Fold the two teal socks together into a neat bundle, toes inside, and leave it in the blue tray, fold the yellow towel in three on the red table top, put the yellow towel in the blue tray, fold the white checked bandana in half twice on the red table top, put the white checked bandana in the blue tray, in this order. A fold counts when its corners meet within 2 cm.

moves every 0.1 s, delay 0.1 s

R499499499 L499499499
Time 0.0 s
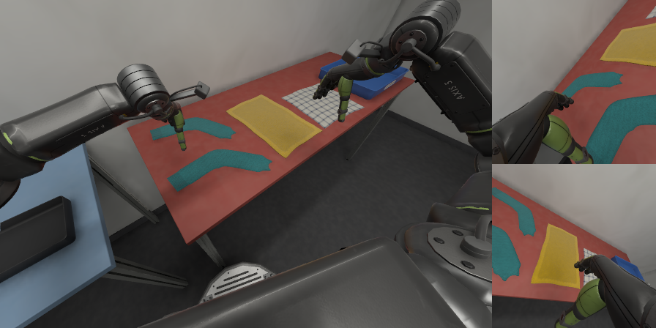C551 R557569361499600500470500595096t515488623i521606624m504606625r487607622l472604602e617557296 L449587353500600500529500404096t515512623i521394624m504394625r487393622l472396602e394552283

R499496499 L499496499
R499490498e500491500 L500490499e501491501
R499482498e500482499 L500482498e501483500
R499475499e500477500 L499475498e500477500
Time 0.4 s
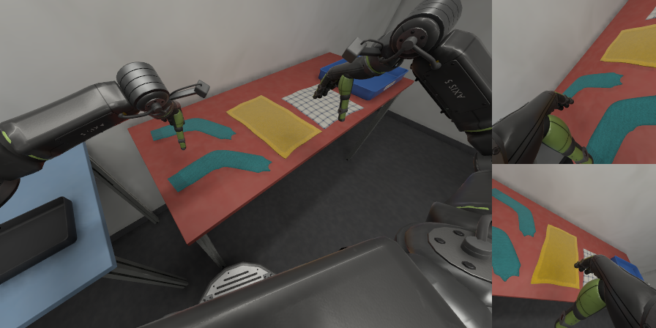C551 R557569361499600500470500595096t515488623i521606624m504606625r487607622l472604602e616557296 L449586353500600500529500404096t515512623i521394624m504394625r487393622l472396602e394552283

R499472499e498478503 L499473499e500475500
R499473498e499478502 L499474499e501476501
R500476498e500479500 L500477499e501479501
R500477498e500479500 L500477498e501479500
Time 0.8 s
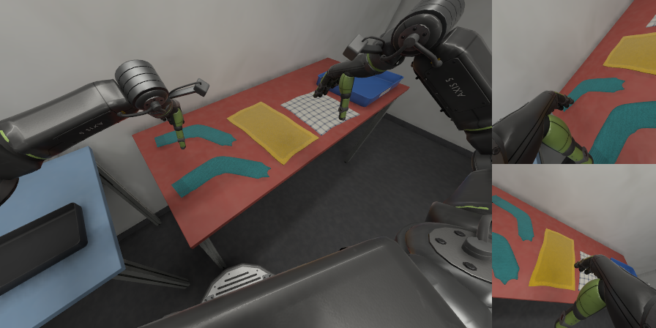C551 R557567361499600500470500595096t515488623i521606624m504606625r487607622l472604602e616557296 L449585353500600500529500404096t515512623i521394624m504394625r487393622l472396602e394551283

R499480499e500479499 L499480498e500480500
R499486499e502481497 L499486498e500484500
L499494499
hold
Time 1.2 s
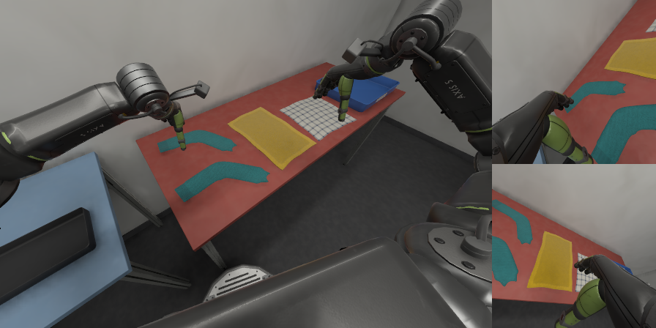C551 R557569361499600500470500595096t515488623i521606624m504606625r487607622l472604602e617557295 L449587353500600500529500404096t515512623i521394624m504394625r487393622l472396602e394552283

hold
hold
R499497498
B500499500
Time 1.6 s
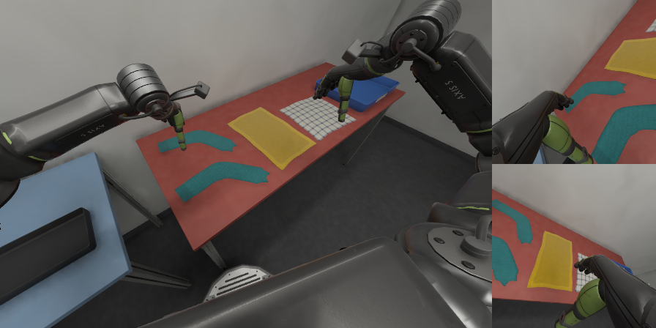C551 R557569361499600500470500595096t515488623i521606624m504606625r487607622l472604602e617557295 L449587353500600500529500404096t515512623i521394624m504394625r487393622l472396602e394552283

B503494500
B508486501
B514476501
B519467501
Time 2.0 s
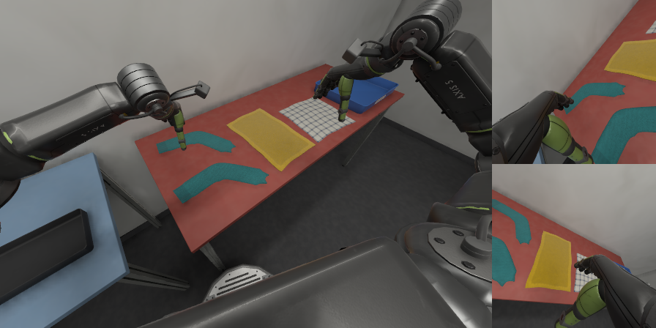C551 R557568362500600500470500595096t515488623i521606624m504606625r487607622l472604602e618557297 L450587353500600500529500404096t515512623i521394624m504394625r487393622l472396602e396552285

B523459501
B526453502
B529448502
B530446502
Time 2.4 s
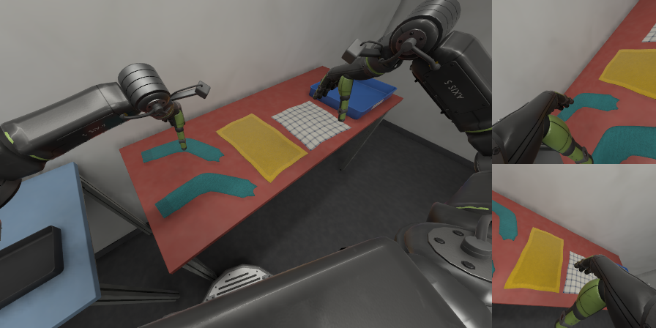C551 R557569361499600500470500595096t515488623i521606624m504606625r487607622l472604602e617557296 L449587353500600500529500404096t515512623i521394624m504394625r487393622l472396602e394552284

B531445502
B531445503
B530446502
B528450502
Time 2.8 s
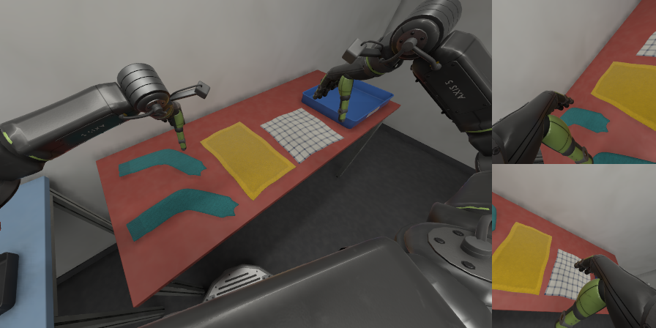C551 R557569361499600500470500595096t515488623i521606624m504606625r487607622l472604602e616557295 L449587353500600500529500404096t515512623i521394624m504394625r487393622l472396602e394552283

B525456502
B521462502
B517470501
B512479500
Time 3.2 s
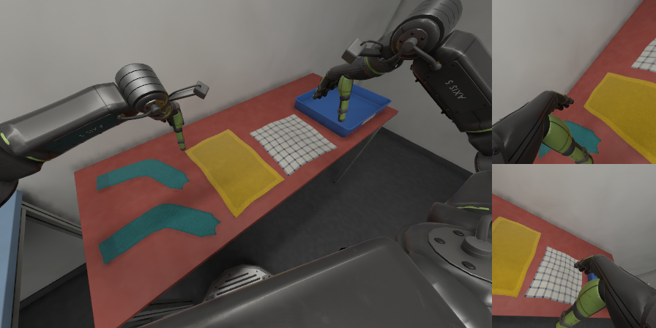C552 R556569360499600500470500595096t515488623i521606624m504606625r487607622l472604602e615557294 L449587352500600500529500404096t515512623i521394624m504394625r487393622l472396602e392552282

B506489500
hold
hold
hold
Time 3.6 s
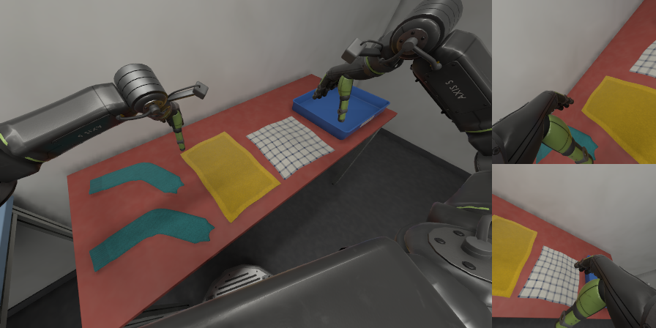C551 R556568360499600500470500595096t515488623i521606624m504606625r487607622l472604602e616557295 L449587352500600500529500404096t515512623i521394624m504394625r487393622l472396602e393552282

hold
hold
hold
hold
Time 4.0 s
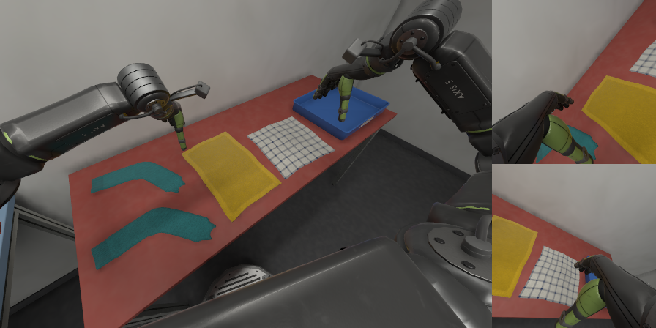C551 R557569361499600500470500595096t515488623i521606624m504606625r487607622l472604602e617557295 L449587353500600500529500404096t515512623i521394624m504394625r487393622l472396602e394552283

hold
hold
hold
hold
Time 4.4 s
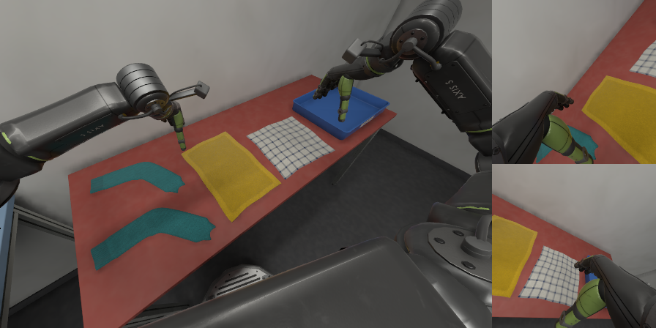C551 R557569361499600500470500595096t515488623i521606624m504606625r487607622l472604602e617557296 L449587353500600500529500404096t515512623i521394624m504394625r487393622l472396602e394552283

L502500499500500498500
L504502498499499495500
L506504497497499492500
L509506496496498488500e500503500
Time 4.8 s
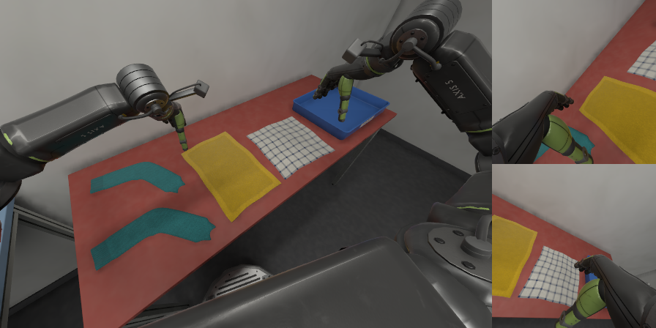C551 R557569361499600500470500595096t515488623i521606624m504606625r487607622l472604602e617557295 L451588352507600498530496405096t515512623i521394624m504394625r487393622l472396602e394554283

L512506496496497485500e499503499
L516506495495496481500e498506498
L519505494493494477500e497508497
L521503494492493474500e495510495
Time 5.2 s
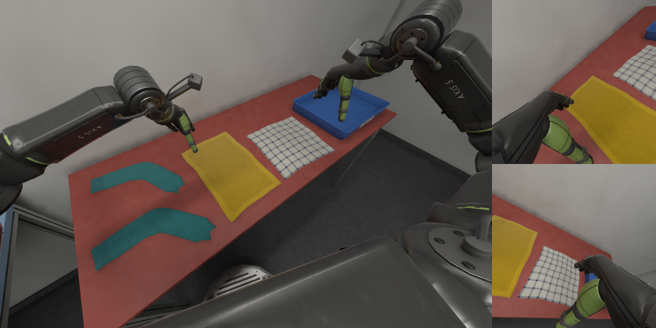C551 R557569361499600500470500595096t515488623i521606624m504606625r487607622l472604602e617557295 L460591350535593491533479408096t515512623i521394624m504394625r487393622l472396602e392556282

L522499495491491471500e496513495
L523494496489489467500e496512495
L522489498487487464500e495514493
L519483501485484462500e495514493
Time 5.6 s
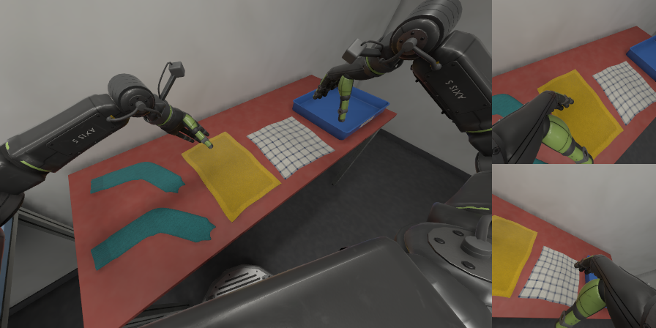C551 R557569361499600500470500595096t515488623i521606624m504606625r487607622l472604602e617557295 L472588349576564486529449419096t515512623i521394624m504394625r487393622l472396602e390562279

L514477506483482460500e495515492
L506472511482480458500e494514491
L498467516480478455500e494515490
L486465522477477453500e494517488
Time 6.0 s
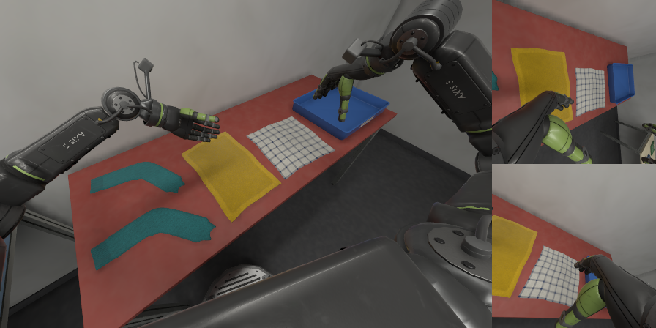C551 R557569361499600500470500595096t515488623i521606624m504606625r487607622l472604602e617557295 L476574355600503504505417445096t515512623i521394624m504394625r487393622l472396602e387567275

L473466528475475452500e495517488
L459470532474474451500e495516488
L445478535473473450500e494516486
L432488535472473449500e495516486
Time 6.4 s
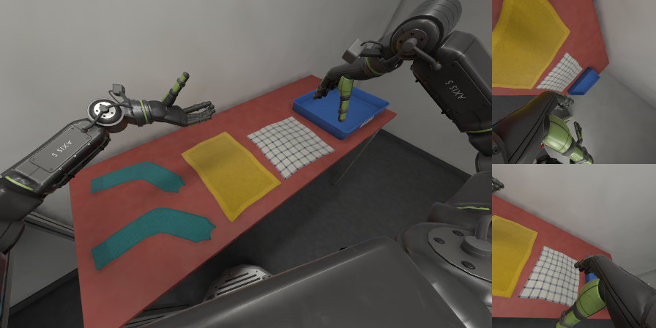C551 R557569361499600500470500595096t515488623i521606624m504606625r487607622l472604602e617557295 L458559371569447550455415473096t515512623i521394624m504394625r487393622l472396602e385574269

L421499533472472448500e495516485
L414512528473472448500e495514485
L408524521473472448500
L405528514475471448500
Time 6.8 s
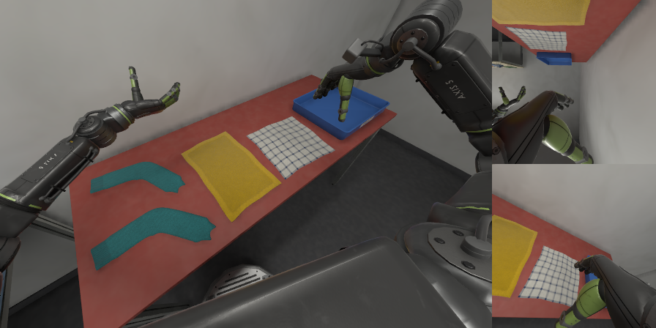C551 R557569361499600500470500595096t515488623i521606624m504606625r487607622l472604602e617557295 L418564386494453588413459472096t515512623i521394624m504394625r487393622l472396602e382580262

L406528506478470451500
L410530498481470453500
L417533489483471455500e494497492
L426538481483471456500e495498492
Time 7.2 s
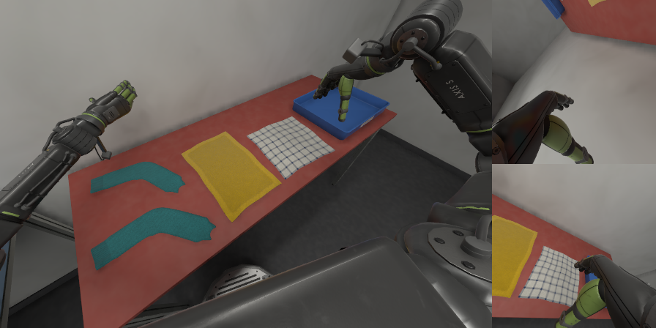C551 R557569361499600500470500595096t515488623i521606624m504606625r487607622l472604602e617557295 L376580386439507579422509438096t515512623i521394624m504394625r487393622l472396602e379579257

L438539475484472458500e495496493
L449537470486474460500e494494493
L458533467488475462500e494493493
L467529466489476465500e494492494
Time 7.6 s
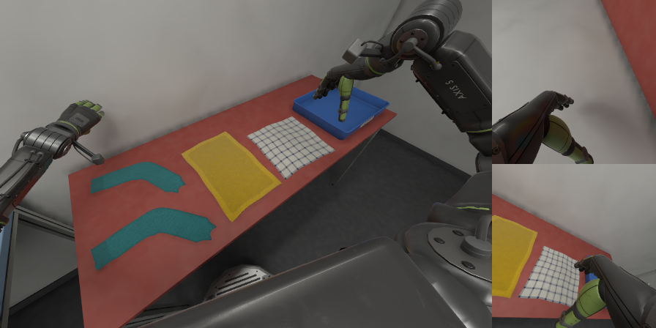C551 R557569361499600500470500595096t515488623i521606624m504606625r487607622l472604602e617557295 L352600373436563544466529410096t515512623i521394624m504394625r487393622l472396602e377577253

L477525467490478468500e495493496
L484521468490479470500e496494496
L491517471491482473500e497494497
L495513473492484476500e497494497
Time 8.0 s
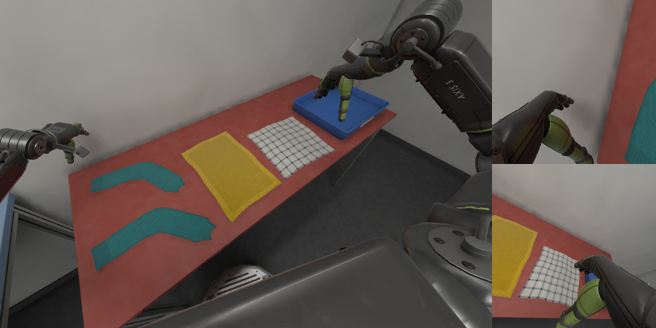C551 R557569361499600500470500595096t515488623i521606624m504606625r487607622l472604602e617557296 L346611358463592516507520402096t515512623i521394624m504394625r487393622l472396602e374574251

L498510476493486478500e498496497
L501508479494488481500e498496498
L502504482495490484500
L502502486496493488500
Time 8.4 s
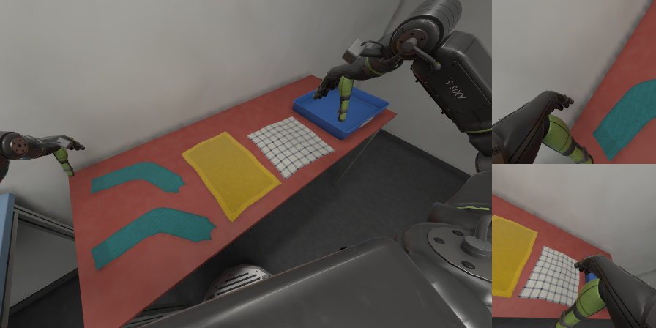C551 R557569361499600500470500595096t515488623i521606624m504606625r487607622l472604602e617557295 L347616349491600503530506405096t515512623i521394624m504394625r487393622l472396602e373573249

L502502490497495491500
L502501493498496494500
L501499496499498497500
hold
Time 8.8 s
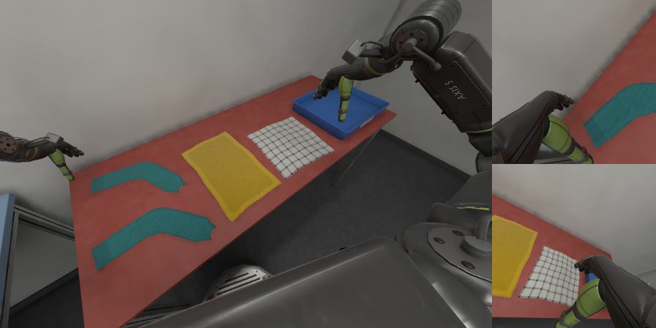C551 R557569361499600500470500595096t515488623i521606624m504606625r487607622l472604602e617557295 L348617346501600499535499406096t515512623i521394624m504394625r487393622l472396602e373573249

hold
L501499499
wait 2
R496501498499500502500
R488503498498499505500
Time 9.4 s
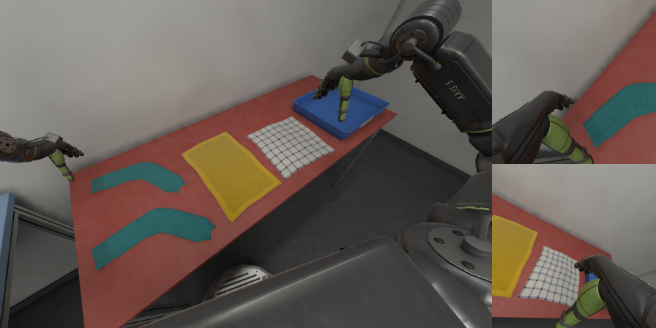C551 R556569361498600499470500595096t515488623i521606624m504606625r487607622l472604602e617557296 L348617346500600499535499406096t515512623i521394624m504394625r487393622l472396602e373573249

R477506497496498509500
R466509494493498513500e493505510
R456510490489498518500e491505512
R447509486486497522500e489507514
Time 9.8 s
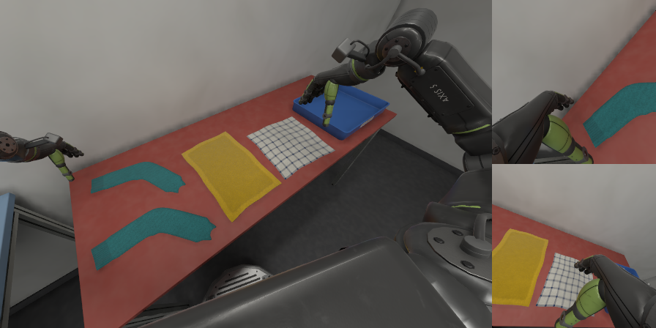C551 R541573358479597488467505594096t515488623i521606624m504606625r487607622l472604602e614559299 L348617346500600499535499406096t515512623i521394624m504394625r487393622l472396602e373573249

R441508482482498524500e487508516
R436505476477499527500e485508517
R431500471471501529500e483511518
R429494467465502529500e480511520
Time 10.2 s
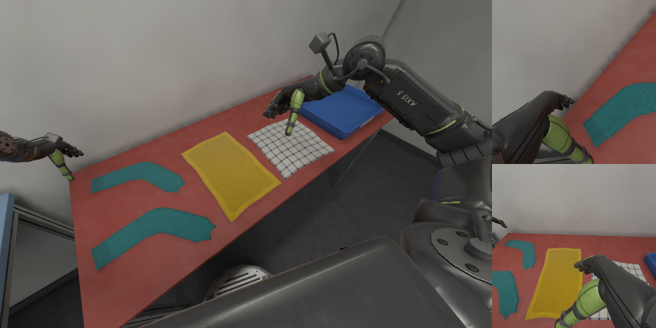C551 R512574347445572457460523589096t515488623i521606624m504606625r487607622l472604602e608563307 L348617346500600499535499406096t515512623i521394624m504394625r487393622l472396602e373572248

R430489465459503528500e477511521
R433485466453505526500e474511521
R436481470446507523500e472510521
R441479478441508518500e470508521
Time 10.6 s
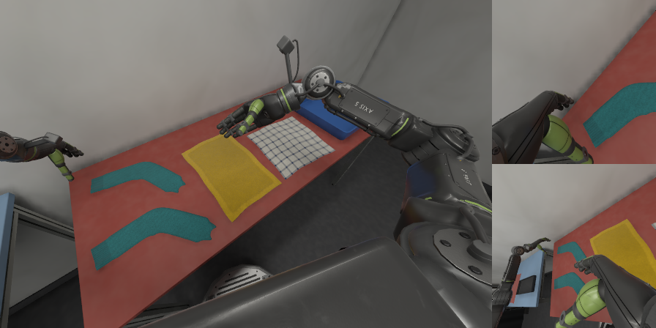C551 R481566332425505434450561562096t515488623i521606624m504606625r487607622l472604602e598568316 L348617346500600499535499406096t515512623i521394624m504394625r487393622l472396602e373572248

R444481489437510514500e468509520
R447485502433511509500e465509519 L501498499
R450492515431513506500e462507518
R451500528430515503500e462506516
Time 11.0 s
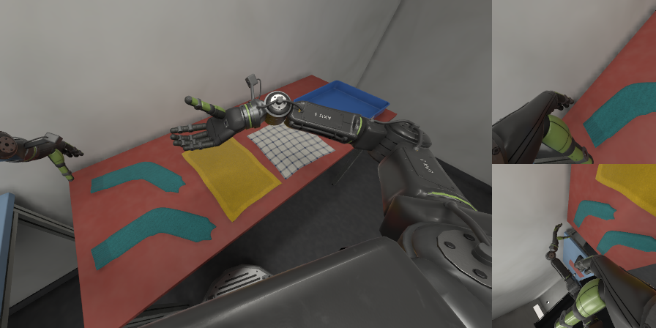C551 R457557334421443477443582494096t515488623i521606624m504606625r487607622l472604602e583571324 L348617346500600499535499406096t515512623i521394624m504394625r487393622l472396602e373572248

R455509537430516500500e459503515
R459517543430518499500
R463525544431520499500
R467532542433521500500
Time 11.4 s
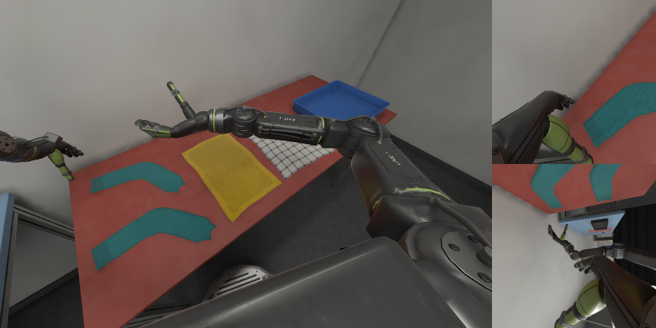C551 R438565355426461555433543440096t515488623i521606624m504606625r487607622l472604602e565571330 L348617346500600499535499406096t515512623i521394624m504394625r487393622l472396602e373572248

R473538536435523500500
R477541528438524500500
R481541517442524500500e461498501
R485541506445524500500e462495500
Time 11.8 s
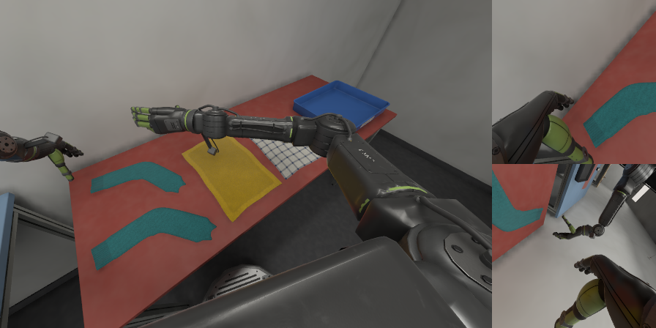C551 R428587368452531582412488453096t515488623i521606624m504606625r487607622l472604602e548571331 L348617345501600499535499406096t515512623i521394624m504394625r487393622l472396602e374572248

R488539497449524499500e464492499
R491535489453524498500e466494497
R493531482458523497500e469497495
R494526478463521496500e470494495
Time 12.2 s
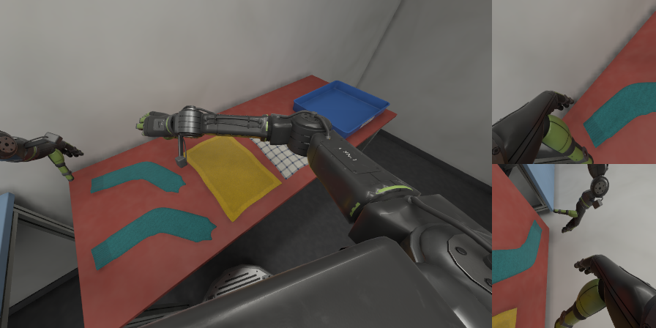C551 R424605363480583552403474503096t515488623i521606624m504606625r487607622l472604602e534569330 L348617345501600499535499406096t515512623i521394624m504394625r487393622l472396602e374572248

R495521476468519496500e474493495
R497516476473518496500e477496494
R499513477477516495500e479497494
R499509480482512496500e483497495
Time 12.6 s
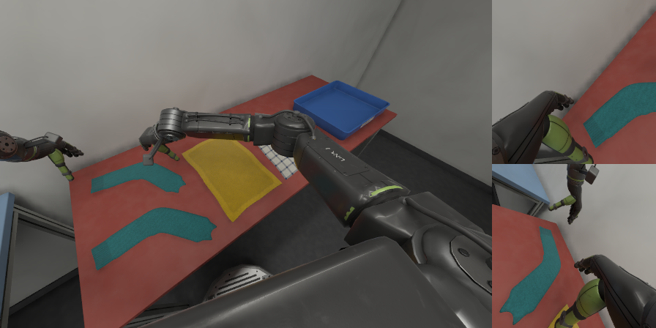C551 R423614351496599515408490538096t515488623i521606624m504606625r487607622l472604602e525567328 L348617346500600499535499406096t515512623i521394624m504394625r487393622l472396602e374572248

R500506484486509497500e487498496
R500503488490507498500
R501501492495504498500
R501500496498502499500
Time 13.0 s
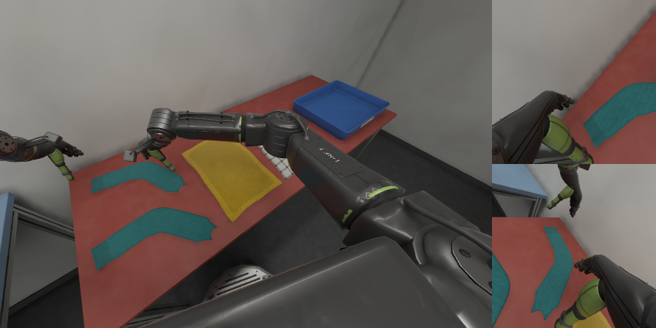C551 R422616345501600500413500549096t515488623i521606624m504606625r487607622l472604602e521566327 L348616346501600499535499406096t515512623i521394624m504394625r487393622l472396602e374572248

hold
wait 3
R502498499
R503498498
hold
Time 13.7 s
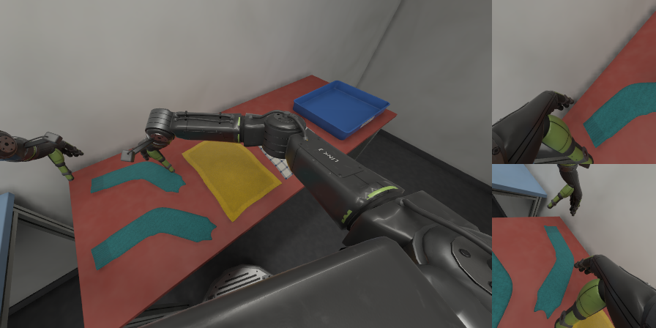C551 R423616345501600500413501549096t515488623i521606624m504606625r487607622l472604602e521566327 L348617346501600499535499406096t515512623i521394624m504394625r487393622l472396602e374572248

hold
R502500500t500502501i500498501m500498500r500498500l500498501 L502500499t500498501i500502501m500502500r500502500l500502501
R502502500t500512501i500488501m500488500r500488500l500491505 L502502499t500489501i500512501m500512500r500512500l500509505
R502505499t500511501m500488500r500488500 L502504499t500489501m500512500r500512500
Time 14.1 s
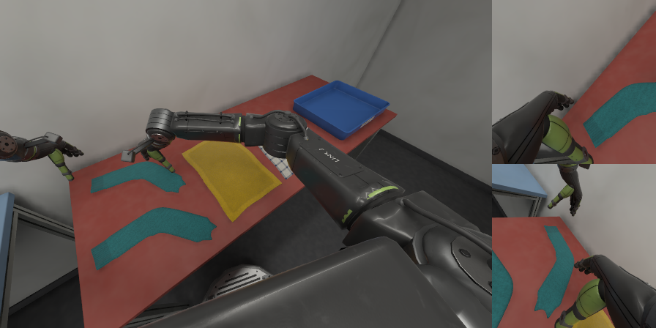C551 R423617345501600500413501549096t515489624i521604625m504605625r488605622l472603603e521567327 L348617346501600499535499406096t515511624i521396625m504395625r487395622l472397603e374573248

R502505499t500513500i500488500m500488500r500489500l501493503 L501504499t500487500i500512500m500512500r500512500l501507503
R502505500t500511500i500489500m500488500r500488500l501489503 L501505499t500488500i500511500m500512500r500512500l501511503
R502506500t500513500i500488500m500488500r500488500l500488502 L502506498t500487500i500512500m500512500r500512500l500512502
R501507499t500514500i500489500m500488500r500488500l499488501 L502506498t500486500i500511500m500512500r500512500l499512501
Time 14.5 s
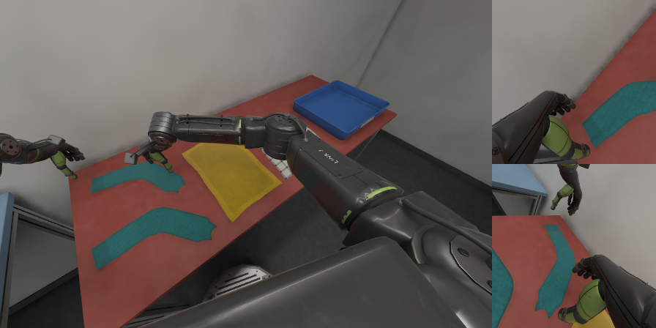C551 R423619345501600500413501549066t515506624i521587626m504588625r488588622l473588610e521568326 L348620345501600499535499406066t515494624i521413626m504412625r488412622l473412610e374574248

R501506498t500512500i500489500m500488500r500488500 L502505499t500494500m500508500l499504499
R501506499t500510500i500493500m500489500r500489500l500492499 L502505499t500489499i500505499m500503499r500505500l500502499
R502506499t500502500i500495500m500495500r500495500l500497499 L502505499t500498500i500504500m500504500r500504500l500502500
R502505499t500502500i500496500m500497500r500497500l500497500 L502505499t500497500i500504500m500504500r500504500l500504500
